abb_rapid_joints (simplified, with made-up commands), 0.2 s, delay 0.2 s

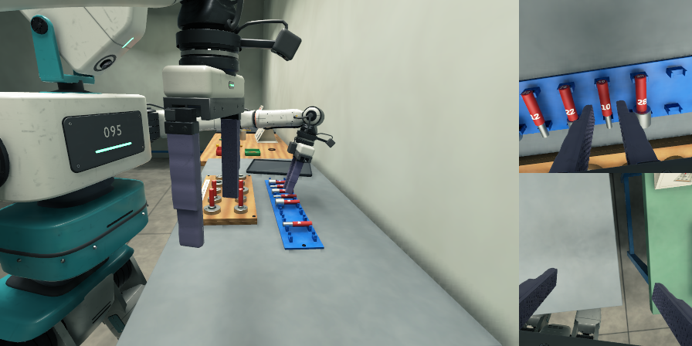R joints 120 37 -91 98 116 -103 64, 420 -160 226, 0 0 -100, 0 -100 0, 128. L joints 89 54 -83 68 -85 109 30, 475 414 56, -26 -7 -96, 26 -97 0, 31. Torso joints 333. Base. Camera 534 -454 367, -18 94 -29, 98 19 2
T_ROB_R: MoveAbsJ [119.8,37.0,-90.8,97.7,116.4,-103.4,63.7], v10, fine, tool0;
T_ROB_R: g_MoveTo 128.0;
T_ROB_L: MoveAbsJ [89.2,54.1,-83.2,67.7,-85.0,109.5,30.3], v10, fine, tool0;
T_ROB_L: g_MoveTo 30.8;
Set_torso [332.9];
Set_base [0.0,0.0,0.0];

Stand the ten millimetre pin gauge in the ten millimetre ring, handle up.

T_ROB_R: MoveAbsJ [119.8,37.0,-90.8,97.8,116.4,-103.4,63.7], v10, fine, tool0;
T_ROB_L: MoveAbsJ [86.4,54.3,-83.6,68.1,-85.6,106.3,30.0], v100, fine, tool0;
